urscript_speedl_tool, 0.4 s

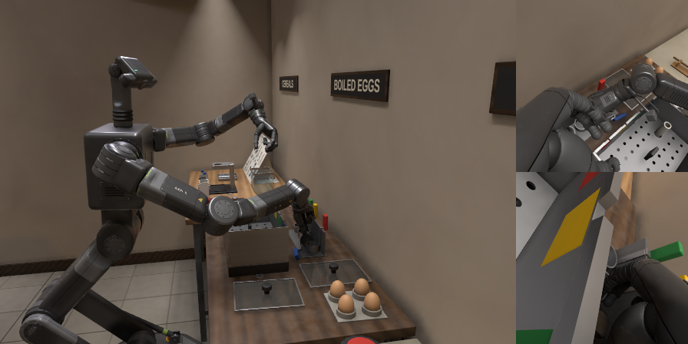R 164 562 1291, 26 97 -2, 6 0 100, 42, tips 15 18 124, 24 76 126, 7 75 125, -10 40 66, -21 39 60. L 10 255 1421, -33 74 -59, -94 -18 30, 29, tips 15 -25 125, 24 -69 126, 6 -69 125, -10 -40 66, -21 -39 60. Base. Camera 1368, -1 24 97, 100 2 0

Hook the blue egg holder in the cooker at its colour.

speedl(in_tool([-0.002, 0.001, 0.003, 0.00, 0.01, 0.00]), a=5) # right
rq_move(151) # right
set_thumb([0.000, 0.008, 0.000]) # right
set_index([0.000, -0.008, 0.000]) # right
set_middle([0.000, -0.008, 0.000]) # right
set_ring([0.000, 0.000, 0.000]) # right
set_little([0.000, 0.000, 0.000]) # right
speedl(in_tool([0.000, 0.000, 0.000, 0.00, 0.00, 0.00]), a=5) # left
rq_move(178) # left
set_thumb([0.000, 0.000, 0.000]) # left
set_index([0.000, 0.000, 0.000]) # left
set_middle([0.000, 0.000, 0.000]) # left
set_ring([0.000, 0.000, 0.000]) # left
set_little([0.000, 0.000, 0.000]) # left
set_base([0.000, 0.000, 0.000])
